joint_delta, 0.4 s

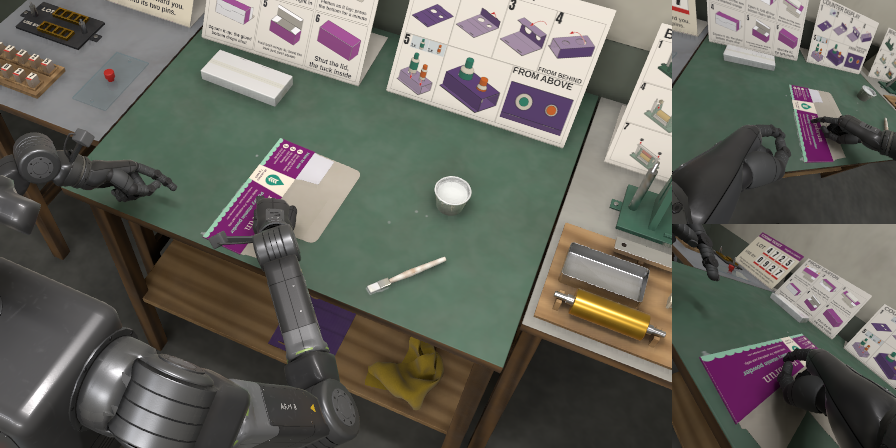R joints 29 24 -44 94 25 -47 22, 523 -55 792, 17 22 -96, 88 40 25, 0, tips 32 78 95, 29 111 121, 5 40 64, -10 38 59, -22 37 54. L joints 15 38 -19 115 58 -66 58, 426 129 888, -14 -76 -63, -95 -7 29, 0, tips 33 -78 94, 29 -110 121, 5 -40 64, -10 -38 59, -22 -37 54. Torso joints 310. Base. Camera -193 -522 1976, 54 24 -81, 42 -91 1

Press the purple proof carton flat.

R516492496473510497492500t500500501i498495502m500500500r500500500l500500500 L501500500499501500500500t501499500i500499500m500500501r500500500l500500500 B500500500
